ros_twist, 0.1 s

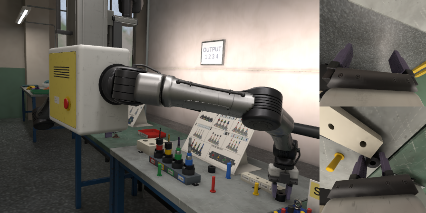R 561 -458 25, 0 0 -100, 59 -81 0, 35. L 257 369 118, 0 0 -100, 0 -100 0, 94. Base. Camera -395 -918 458, 62 78 -13, 78 -62 4

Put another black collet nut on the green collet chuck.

right_twist: {linear: {x: 0.000, y: -0.001, z: 0.035}, angular: {x: 0.00, y: 0.00, z: 0.00}}
right_gripper: {position: 0.023}
left_twist: {linear: {x: 0.000, y: 0.000, z: 0.000}, angular: {x: 0.00, y: 0.00, z: 0.00}}
left_gripper: {position: 0.094}
cmd_vel: {linear: {x: 0.000, y: 0.000}, angular: {z: 0.00}}
